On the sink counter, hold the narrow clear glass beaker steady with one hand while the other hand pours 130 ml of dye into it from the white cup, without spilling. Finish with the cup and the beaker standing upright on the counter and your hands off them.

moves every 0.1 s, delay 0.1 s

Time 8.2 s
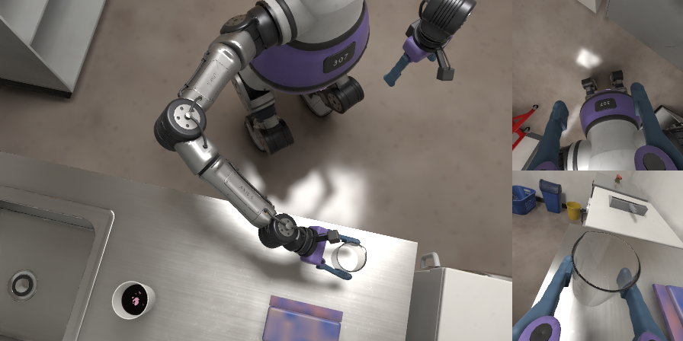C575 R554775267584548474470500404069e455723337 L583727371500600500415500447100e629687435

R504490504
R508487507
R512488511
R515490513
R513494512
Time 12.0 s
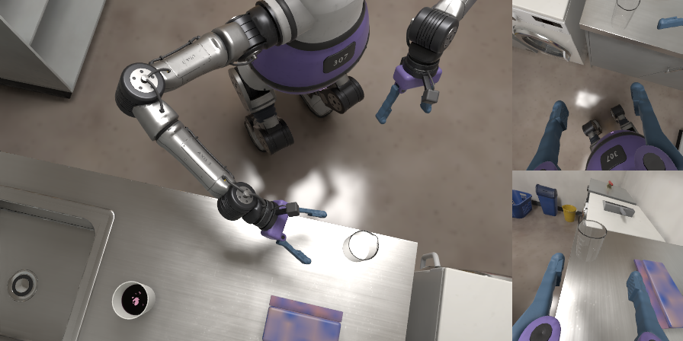C575 R526760279582545465462499408100e429719359 L580736343497588453404484477100e632692430

R451489491498509498500 L493509470484508499500
R451489491498509498500 L493509471484509499500
R450488492498509498500e485500526 L494510471484509499500
R450489491498509498500e488497525 L493510470483508499500
R450489491498509498500 L492510471484508499500
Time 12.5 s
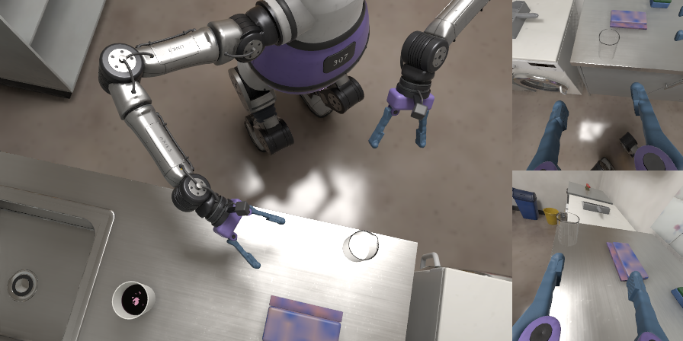C575 R499754274578539450447498415100e418722373 L576741326489571430402482498100e633697425

R449490491498509498500 L492509471484509499500e495506490
R449493491498509498500 L492509471484509499500e495507489
R448496491498510497500 L492509471484509499500e496512486
R449499491498510497500 L492510471484509499500e501521483
R449501492498509498500 L492510472484509499500
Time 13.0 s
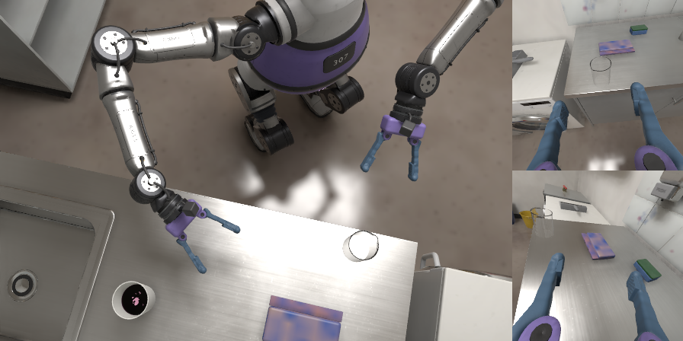C575 R471750270569532436433498426100e413724384 L571747310476547415403487520100e631704418

R450503492498509498500 L492509472484508499500
R450503491498509498500 L492508472484508500500
R450504491498509498500 L493508475485508500500
R450504492498509497500 L495507479487506499500
R449503492498509497500 L497505485491504499500e504540489
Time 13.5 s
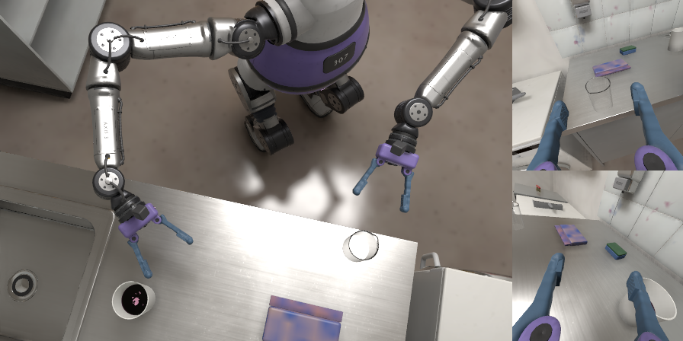C575 R440752265558526422420499440100e410730388 L566752294462521410408498538100e636728407

R450503493498509498500 L498503491494503500500
R455503493498508498500 L500502495
R462503494498507498500
R473503496499505499500
R485501498499503499500
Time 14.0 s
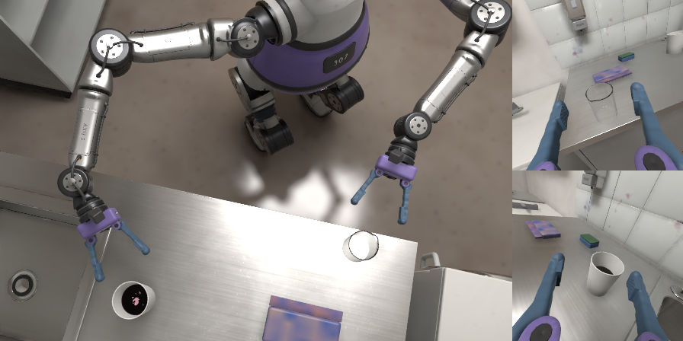C575 R418753262548521415413500451100e410735387 L566753292460517410409500541100e636736405

R493500499
R498500499500501500500
hold
hold
R500504498 L499504499
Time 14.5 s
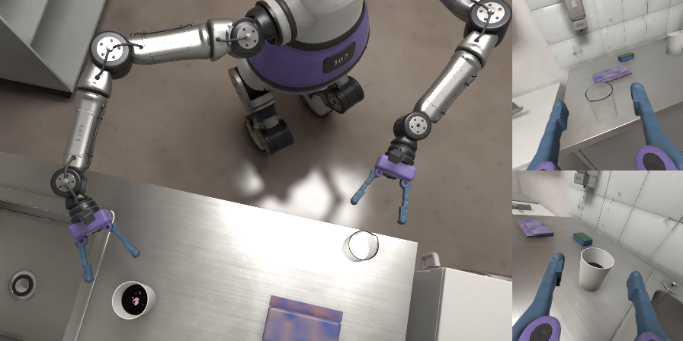C575 R415753262547520414412500452100e409735386 L566753292460517410409500541100e636736405

R501509496 L497510496e498514496
R504518491 L495520492e495529492
R507526487 L495527488e492537492
R509530483 L493532483e485539490
R510529480 L491532480e478537490
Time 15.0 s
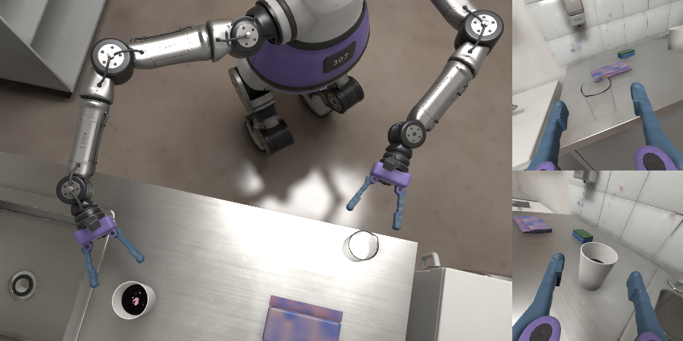C575 R417763257547520414412500452100e410741380 L564763287460517410409500541100e632751401

R512524477 L489526477e470529488
R513517476 L489519475e465516488
R511511478 L490512477
R509506483501501501500 L492506481
R506502489 L495501488
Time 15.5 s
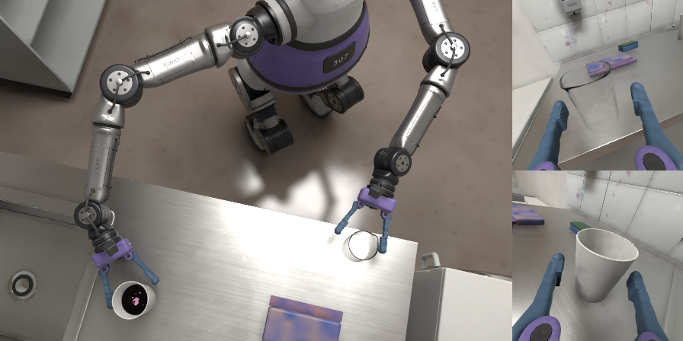C575 R424773245547521414412500452100e415747369 L558774275460517410409500541100e614757395

R503501495500500500500 L497499494
R501500498
hold
hold
R500500500500500500468 L501500500500500500460
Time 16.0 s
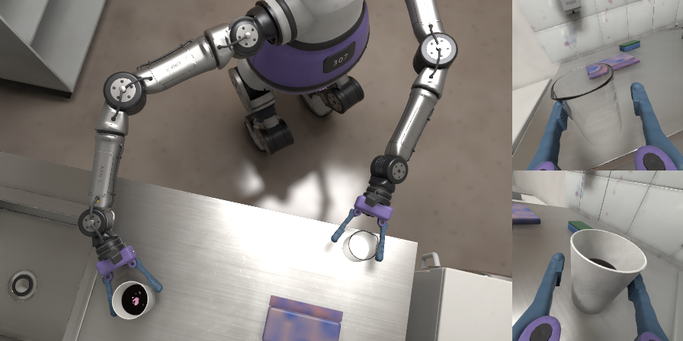C575 R425773242547521414412500452100e416748367 L557774272460517410409500541100e611755395

L500500500500500500460
L500500500500500500460
L500500500500500500468
hold
hold
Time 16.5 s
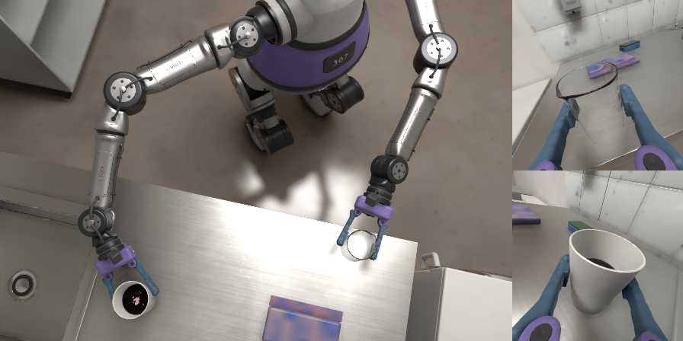C575 R425773242547521414412500452077e416748367 L557774272460517410409500541068e611755395

hold
R500497500
R501493500
R505485501500498500500
R511478503500496500500
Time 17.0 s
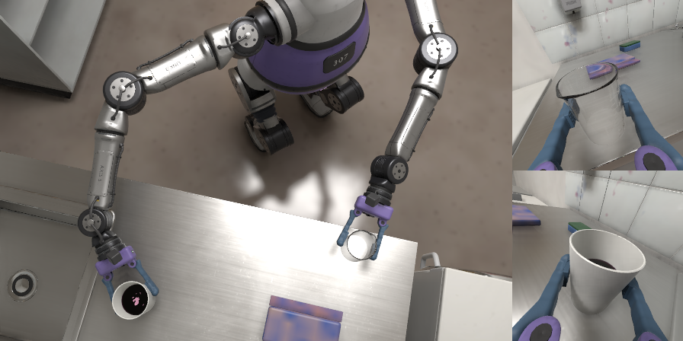C575 R426770242548521415413500451077e415747367 L557774272460517410409500541068e611755395

R521473505500492500500
R532472506499488500500
R541478507499486500500
R548485508500484499500
R552492508500483499500
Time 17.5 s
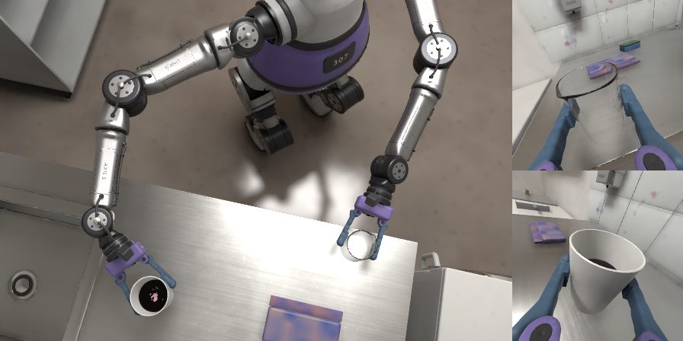C575 R445758246566521428426500433077e416747366 L557774272460517410409500541068e611755395

R554497508500483500500
R555500509500483500500
R554500509500483500500
R554500509499483500500
R554500509500483500500
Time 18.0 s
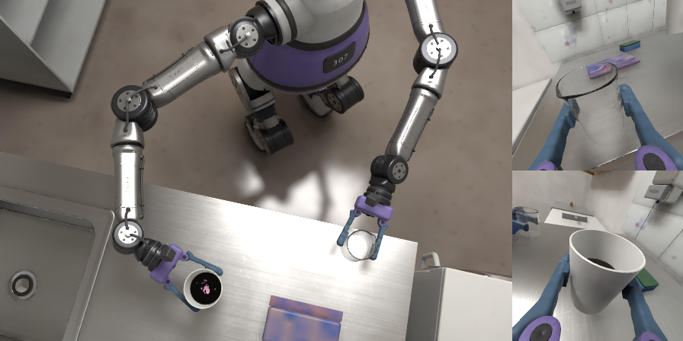C575 R475758250585521453451500413077e423753356 L557774272460517410409500541068e611755395

R554500509500483500500
R553501508500484500500
R550501509499485501500
R547501509498487503500
R540502508497492507500
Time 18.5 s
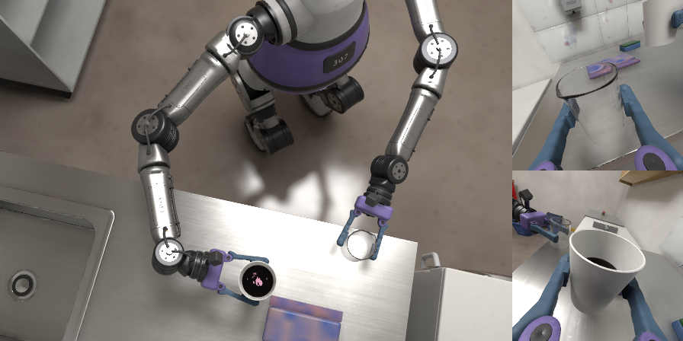C575 R504758255595523480479498402077e435759344 L557774272460517410409500541068e611755395

R534503508496495511500
R529503509495498513500
R526503508495500514500
R524503507494500514500
R524503507493500514500
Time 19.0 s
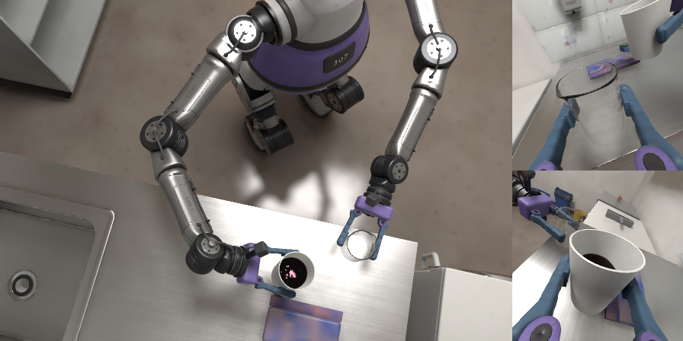C575 R521761259587545480486485402077e440757340 L557774272460517410409500541068e611755395

R523503507494500513500
R519502506495500511500e507491494
R513502504497500508500
R508500503498500505500
hold
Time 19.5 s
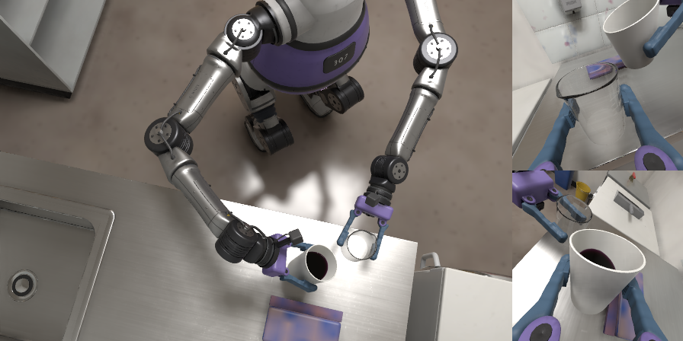C575 R530762262578558476490474404077e443754338 L557774272460517410409500541068e611755395

hold
hold
R502499501499500502500
R506498503498500504500
R513496506497500508500
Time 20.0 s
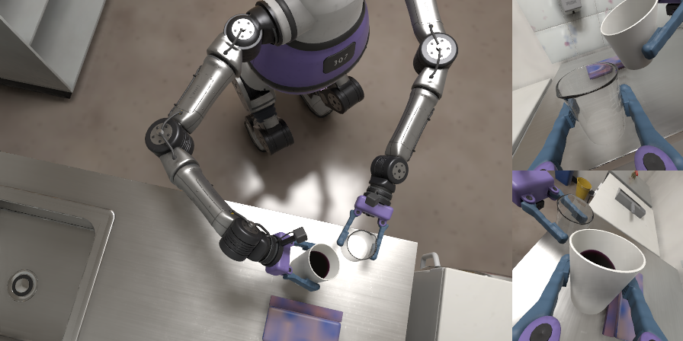C575 R531762262576560475491472404077e444753337 L557774272460517410409500541068e611756395

R517494508496500511500
R519492509495500512500
R518492508494500513500
R514493506494500513500
R510494505495500513500
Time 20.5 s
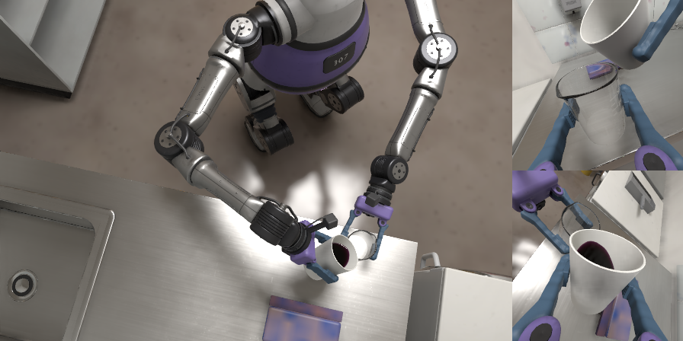C575 R541758266560574469498462408077e452748333 L557774272460516410409500541068e611756395

R505495503495500511500
R501497501496500509500
R499498500497500507500
R499498499498500506500
R500498500498499505500
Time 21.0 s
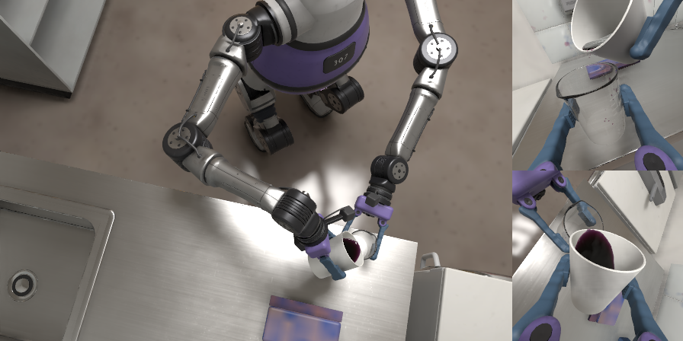C575 R542757267547581463505456410077e457744331 L557774272460517410409500541068e611756395

R500498500498500505500
R500498500498500505500
R500498500498500505500
R500498501497500505500
R500498501497500505500
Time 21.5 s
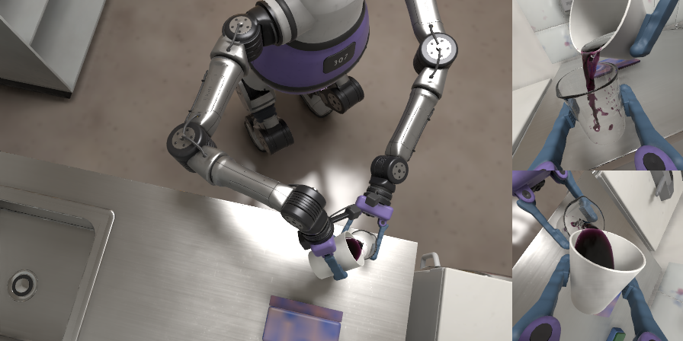C575 R542756267539583460510453412077e459742330 L557774272460517410409500541068e611755395

R500498500498500505500
R500498500498500504500
R500498500498500505500
R501498500498500505500
R501497500498500505500
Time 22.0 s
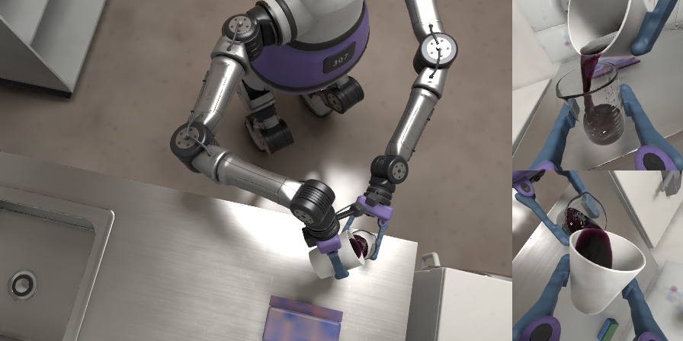C575 R542755267530585456515450414077e462740329 L557774272460517410409500541068e611756395

R500497501498500505500
R500497501498500505500
R501497500498500505500
R501497500498500504500
R500497500498500504500
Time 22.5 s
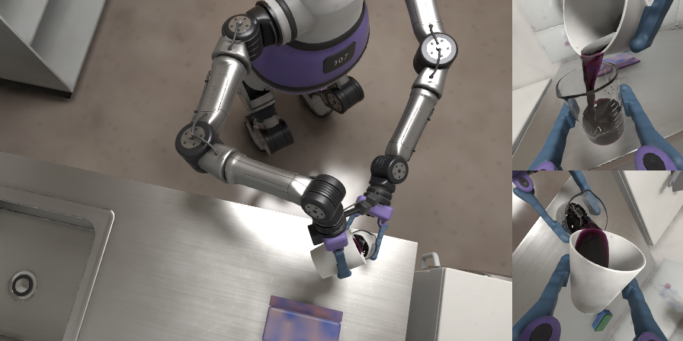C575 R542754267522585453520449416077e465738329 L557774272460517410409500541068e611755395

R500498501499500503500
R501499501499500502500
hold
R500500500500500499500
R499502500502500495500
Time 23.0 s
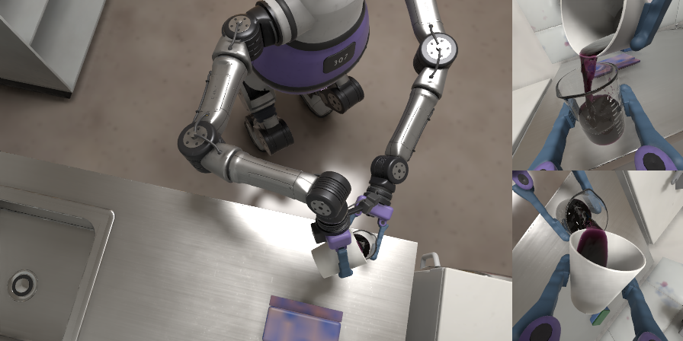C575 R542753267521585452521448417077e466738329 L557774272460517410409500541068e611755395

R499504500504500492500
R498505499505500490500
R499504499504500490500
R499502500503500493500
R500501500501500497500
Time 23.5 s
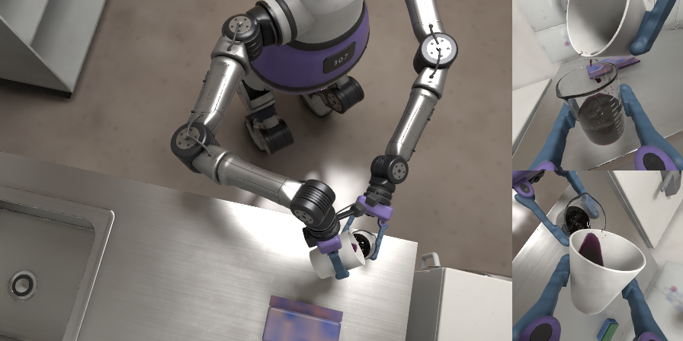C575 R542756267534584458513452413077e461741330 L557774272460517410409500541068e611756395

hold
hold
hold
hold
hold
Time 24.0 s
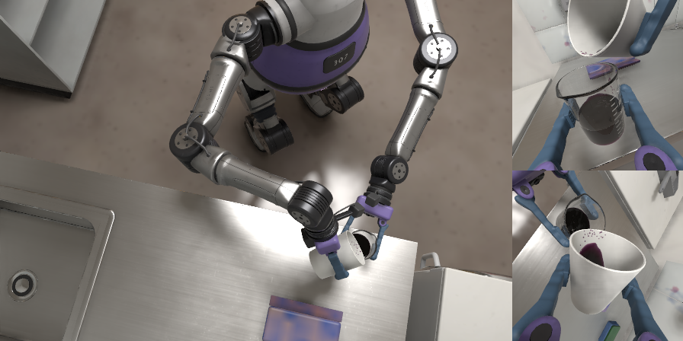C575 R542756267535584458512452413077e461742330 L557774272460517410409500541068e611756395

hold
hold
hold
hold
hold
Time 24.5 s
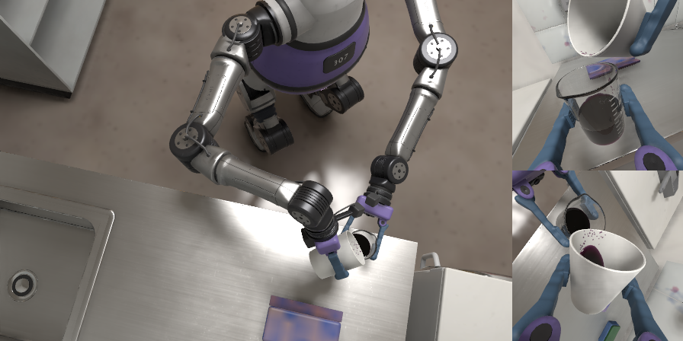C575 R542756267535584458512452413077e461742330 L557774272460517410409500541068e611755395

hold
hold
hold
R500500500501500498500
R500501500502500496500
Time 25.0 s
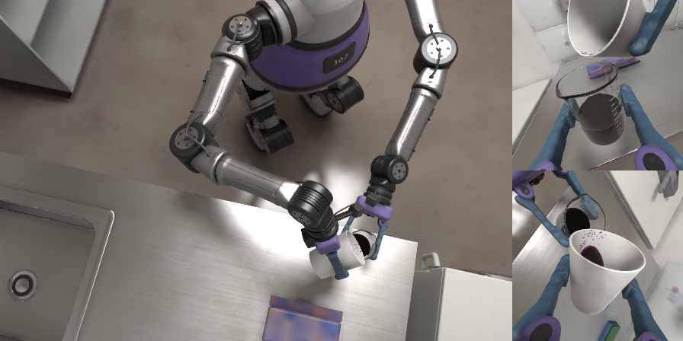C575 R542756267536584459512452413077e461742330 L557774272460517410409500541068e611756395

R500502500503500492500
R500502500505500489500
R499503500506500487500
R498504499507500485500
R493505497507500484500
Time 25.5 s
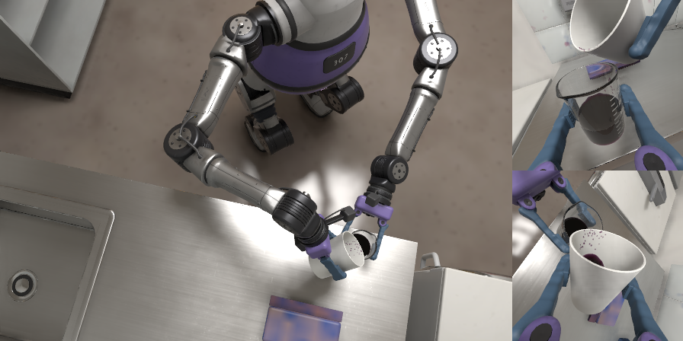C575 R542757267553578466502459409077e455747331 L557774272460517410409500541068e611755395

R488506495507500484500 L500500500500500500532
R483506493506500484500
R478506491506501484500
R471506490505502485500
R465505489504504487500e475505516
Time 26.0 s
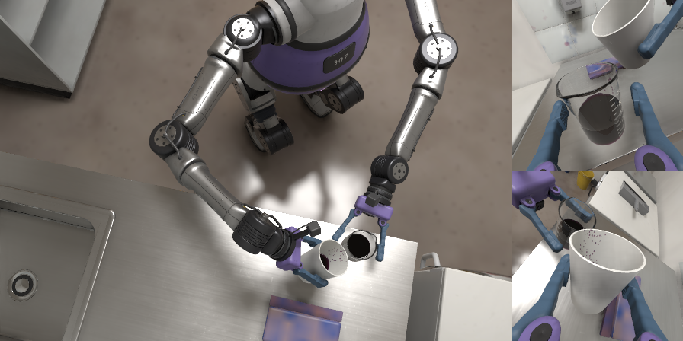C575 R529761262576560473488472405077e444754337 L557774272460517410409500541100e611756395

R459502489502508490500
R455499490501510492500
R452499491500511493500 L501500503
R450498490499512493500 L503499508
R451498490499513493500 L507497515
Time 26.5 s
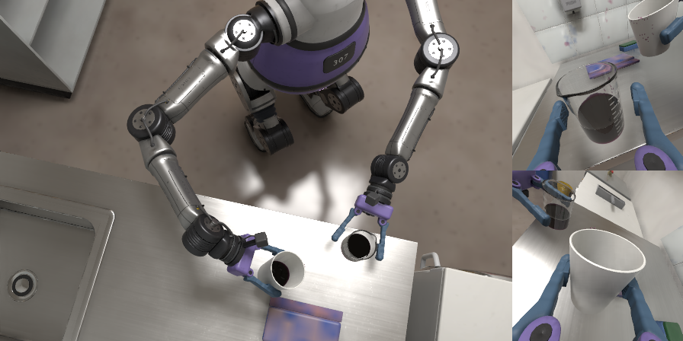C575 R505761257577549460467476409077e429753349 L557774274460517410409500541100e614757395

R451498490500513493500 L510496523
R451498490500513493500 L514494531
R450497490499513493500 L516492537
R450498491499513493500 L516493537
R450498490500513493500 L514494532
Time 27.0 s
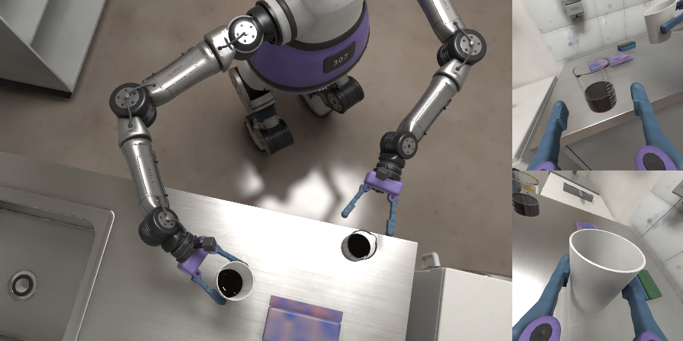C575 R477760252571538440442482420077e419750362 L565770291460516410408500540100e636764404

R450498490500512493500 L509496523
R450499490499512493500 L506498514
R449499490499513493500e493499511
R450500490500513493500e495501508 L500500501
R452504491500513493500
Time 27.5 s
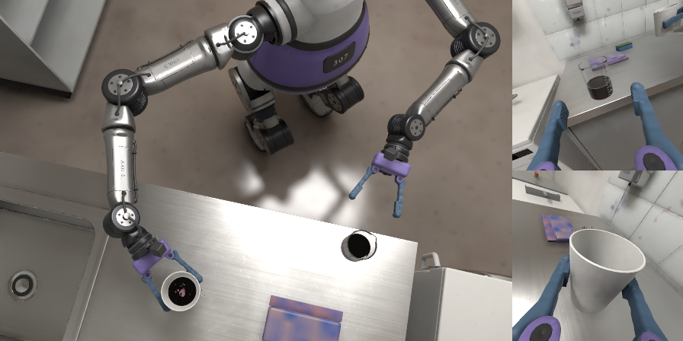C575 R449759246559528424423491437077e415748368 L568769298460517410409500541100e643765408

R454509491499513493500
R459513493499512494500
R466516494500510495500
R477513496500507496500
R487508497500504498500
